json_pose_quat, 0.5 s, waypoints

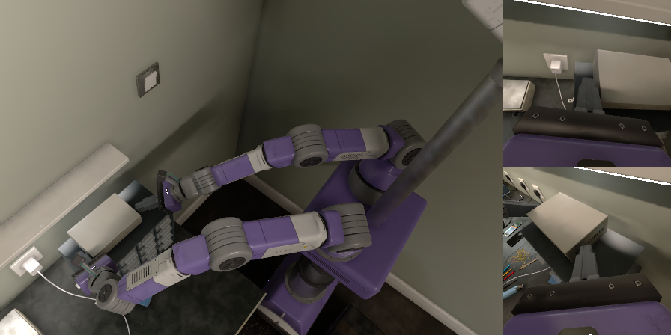R 539 396 272, 56 64 -52, 75 -66 0, 0. L 550 607 272, 83 -12 -55, -14 -99 0, 0. Camera 75 722 1392, 22 -49 -84, -79 -59 14
{"right": {"position": [0.539, 0.396, 0.272], "rotation": [0.201, -0.794, -0.360, -0.446], "gripper": 0.000}, "left": {"position": [0.550, 0.607, 0.272], "rotation": [0.033, 0.877, -0.062, 0.475], "gripper": 0.000}}

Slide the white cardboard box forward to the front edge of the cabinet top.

{"right": {"position": [0.527, 0.414, 0.272]}, "left": {"position": [0.535, 0.608, 0.272]}}
